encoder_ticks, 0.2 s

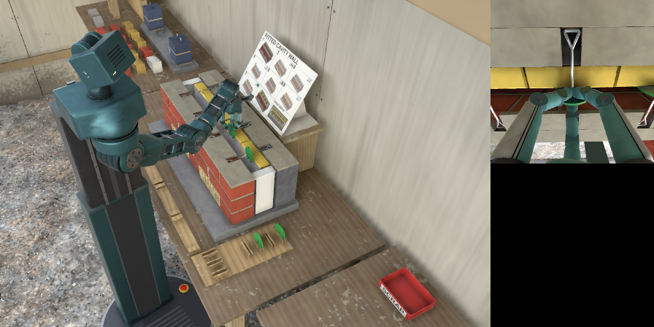R joints -111 55 56 18 -77 152, -169 566 1043, 1 0 -100, 77 -64 1, 3, tips 0 -8 153, 8 5 153, -10 6 153. Torso joints 741. Base. Camera 1075 -298 2245, -58 44 -68, 60 80 0
788,2678,2687,2257,1177,3774,3,0,-8,153,8,5,153,-10,6,153,741,0,0,2048

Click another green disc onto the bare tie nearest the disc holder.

787,2675,2682,2257,1184,3773,0,0,-2,149,2,1,149,4,-2,145,741,0,0,2048
